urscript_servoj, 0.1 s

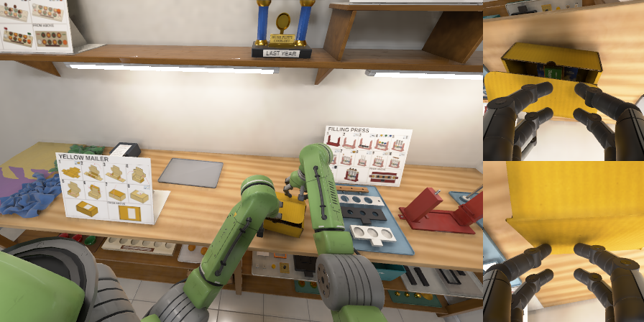R joints -13 10 71 30 40 -119 -34, 628 -72 159, 24 5 -97, 3 100 6, 27, tips 19 -22 146, 18 21 146, -18 21 147, -18 -21 147. L joints -26 -27 75 82 38 -128 -19, 494 33 192, 46 -8 -88, -2 99 -10, 25, tips 18 21 146, 18 -21 146, -18 -21 146, -18 21 146. Torso joints 719. Base. Camera 114 22 754, 72 19 -66, 26 -97 0
servoj([-0.2275, 0.1792, 1.2332, 0.5236, 0.7040, -2.0846, -0.6005]) # right
rq_move(201) # right
set_thumb([0.019, -0.022, 0.146]) # right
set_index([0.018, 0.021, 0.146]) # right
set_middle([-0.018, 0.021, 0.147]) # right
set_ring([-0.018, -0.021, 0.147]) # right
servoj([-0.4561, -0.4799, 1.3032, 1.4355, 0.6582, -2.2275, -0.3389]) # left
rq_move(204) # left
set_thumb([0.018, 0.021, 0.146]) # left
set_index([0.018, -0.021, 0.146]) # left
set_middle([-0.018, -0.021, 0.146]) # left
set_ring([-0.018, 0.021, 0.146]) # left
set_torso([0.719])
set_base([0.000, 0.000, 0.0000])

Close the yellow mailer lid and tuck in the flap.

servoj([-0.2266, 0.1775, 1.2327, 0.5247, 0.7038, -2.0827, -0.6007]) # right
rq_move(198) # right
set_thumb([0.019, -0.024, 0.147]) # right
set_index([0.018, 0.020, 0.146]) # right
servoj([-0.4560, -0.4751, 1.2972, 1.4327, 0.6540, -2.2204, -0.3424]) # left
rq_move(203) # left
set_middle([-0.018, -0.022, 0.146]) # left
set_ring([-0.018, 0.021, 0.147]) # left
set_base([0.000, 0.000, -0.0001])
